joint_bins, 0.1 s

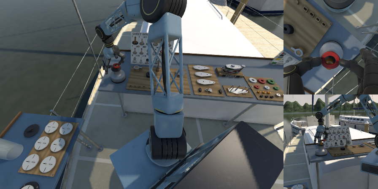R joints 33 36 39 95 -30 60 -69, 747 -90 171, -1 -8 -100, 8 99 -8, 47, tips 0 -37 159, 30 96 176, 0 33 160, -30 96 176. Torso joints 484. Base. Camera 2 162 770, 50 -34 -79, -56 -83 0

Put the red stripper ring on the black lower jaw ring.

126 132 127 122 127 130 127 53 128 128 128 128 128 128 128 128 128 128 128 128 128 128 128 128
